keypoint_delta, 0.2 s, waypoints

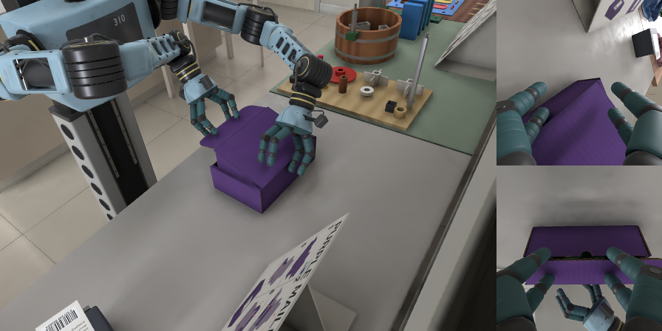R -117 565 786, 46 80 -38, 63 0 77, 66, tips 19 -41 131, 19 40 131, -19 41 131, -19 -41 132. L 29 582 638, -38 70 -61, -74 -62 -26, 76, tips 19 46 131, 19 -47 131, -19 -48 131, -19 46 131. Base. Camera 1486, -6 67 74, 100 8 0

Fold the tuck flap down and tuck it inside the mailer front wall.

R517467486507492493509492492t499501500i500500500m500500500r500499499 L499501501497496498503502501t500499500i500500500m500504500 B500500500
